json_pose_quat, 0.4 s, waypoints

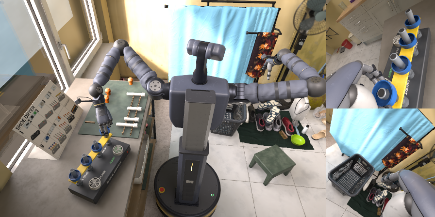R 411 -460 262, 0 0 -100, 100 0 0, 96, tips 15 -12 123, 21 106 124, 4 106 125, -13 107 122, -28 104 102. L -113 496 190, 0 0 -100, 88 47 0, 48, tips 15 -16 124, 24 -78 125, 7 -79 125, -10 -42 56, -22 -42 51. Base. Camera -861 75 1113, 71 9 -70, 11 -99 -1
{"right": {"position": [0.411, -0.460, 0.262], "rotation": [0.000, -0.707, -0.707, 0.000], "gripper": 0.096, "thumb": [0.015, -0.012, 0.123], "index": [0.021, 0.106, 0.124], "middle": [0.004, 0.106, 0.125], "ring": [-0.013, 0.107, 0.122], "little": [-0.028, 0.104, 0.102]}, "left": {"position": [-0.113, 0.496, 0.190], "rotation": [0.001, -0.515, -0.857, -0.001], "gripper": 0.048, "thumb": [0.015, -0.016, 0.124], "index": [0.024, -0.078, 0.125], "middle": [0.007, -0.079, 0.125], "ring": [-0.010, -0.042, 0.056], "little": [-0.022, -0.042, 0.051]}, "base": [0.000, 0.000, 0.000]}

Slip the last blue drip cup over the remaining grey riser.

{"left": {"position": [-0.113, 0.496, 0.158], "gripper": 0.033, "thumb": [0.017, -0.037, 0.120], "index": [0.023, -0.066, 0.123], "middle": [0.006, -0.068, 0.123], "ring": [-0.011, -0.042, 0.057]}}
